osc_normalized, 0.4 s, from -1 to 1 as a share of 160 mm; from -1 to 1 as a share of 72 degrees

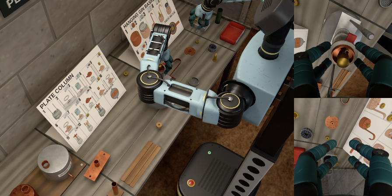R 470 -351 241, 32 -9 -94, 87 41 26, 22, tips 19 -19 131, 19 19 131, -19 19 131, -19 -19 131. L 468 5 229, 0 0 -100, -92 -40 0, 43, tips 19 30 131, 19 -30 132, -19 -30 131, -19 30 131. Base. Camera -19 843 1358, 32 -48 -82, -83 -56 0

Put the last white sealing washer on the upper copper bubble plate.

[0.000, 0.000, 0.000, 0.000, 0.000, 0.000, 0.61, 0.000, 0.000, 0.000, 0.000, 0.000, 0.000, 0.000, 0.000, 0.000, 0.000, 0.000, 0.000, 0.000, 0.000, 0.000, 0.000, 0.000, 0.000, 0.02, 0.001, 0.031, 0.001, 0.000, -0.035, -0.002, 0.000, -0.029, 0.000, 0.000, 0.028, 0.000, 0.000, 0.000, 0.000]
